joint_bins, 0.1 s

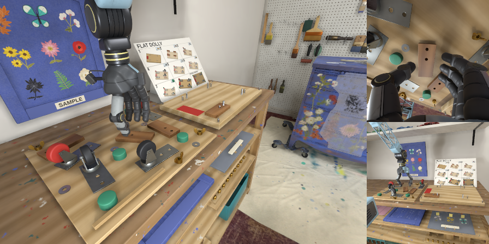R joints -7 41 -17 102 19 40 51, 727 -34 68, 0 -1 -100, 32 -95 0, 60, tips 0 -43 176, 30 41 178, 0 41 178, -30 40 178. Torso joints 497. Base. Camera 357 304 321, 42 -77 -48, -89 -46 -4

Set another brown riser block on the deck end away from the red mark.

128 129 128 128 129 128 130 101 128 128 128 128 128 128 128 128 128 128 128 128 128 128 128 128
